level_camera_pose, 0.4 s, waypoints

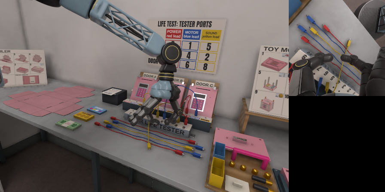R 86 324 577, -4 96 -26, -96 -11 -25, 20, tips 0 -22 158, 30 124 157, 0 21 160, -30 122 160. Base. Camera 402, 2 34 94, 100 -5 0
R522581394496596474404489475020t500500500i500500500m500500500r500500500 B500500500

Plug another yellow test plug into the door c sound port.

R514588389497585447402488486019t500500501m500500501r500503496
